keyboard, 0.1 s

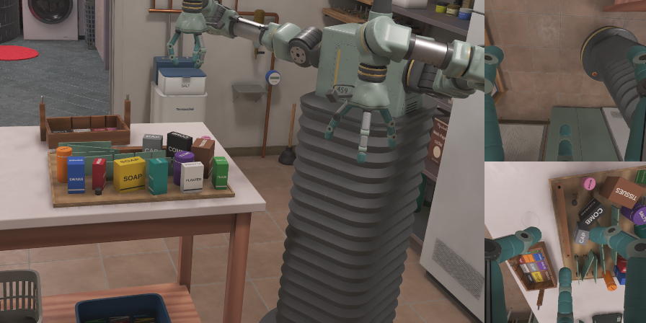R -124 457 1944, 0 100 -1, -33 0 -94, 63, tips 0 -40 146, 34 20 146, -34 20 146. L 302 473 1346, 0 100 0, -78 0 63, 142, tips 0 82 147, 71 -41 147, -71 -41 147. Base. Camera 1648, 3 37 93, 100 -8 0

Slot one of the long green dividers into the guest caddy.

B -4 -10 1.7
